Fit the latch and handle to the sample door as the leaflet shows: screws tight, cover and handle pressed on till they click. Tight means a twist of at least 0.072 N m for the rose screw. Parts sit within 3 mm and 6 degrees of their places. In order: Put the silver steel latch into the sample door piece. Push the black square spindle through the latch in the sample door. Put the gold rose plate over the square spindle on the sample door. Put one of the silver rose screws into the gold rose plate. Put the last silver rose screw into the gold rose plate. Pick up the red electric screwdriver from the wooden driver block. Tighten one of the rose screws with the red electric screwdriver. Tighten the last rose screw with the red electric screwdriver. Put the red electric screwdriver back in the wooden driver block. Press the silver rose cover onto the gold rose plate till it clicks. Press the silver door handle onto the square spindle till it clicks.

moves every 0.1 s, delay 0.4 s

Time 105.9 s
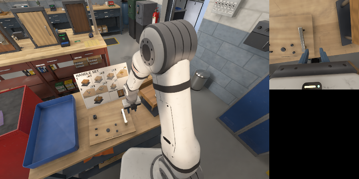C547 R492670345501600501595499532038e513531303

R496505498
R498503499
hold
R500500500499501500500
hold
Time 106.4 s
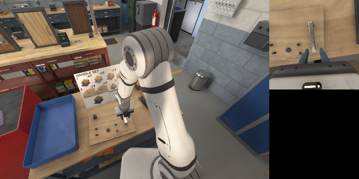C547 R484677340500600501595500531038e506534305

R500499500500500500500
hold
hold
hold
R499507503
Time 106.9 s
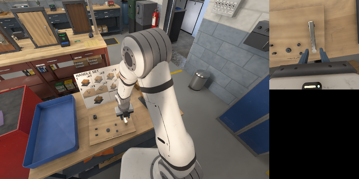C547 R484677340500600500595500530038e506535305

R498513505
R498519505
R499519503
R500517501
R500513500
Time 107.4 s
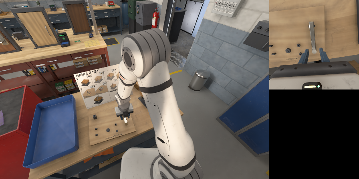C547 R483680341500600500595500530038e504537308

R500508500
hold
hold
R500499500500500500462
hold
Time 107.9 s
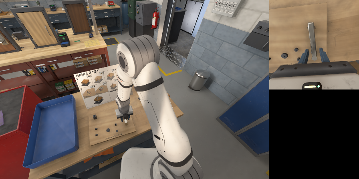C547 R483687341500600500595500530038e501542313

hold
hold
hold
hold
hold
hold
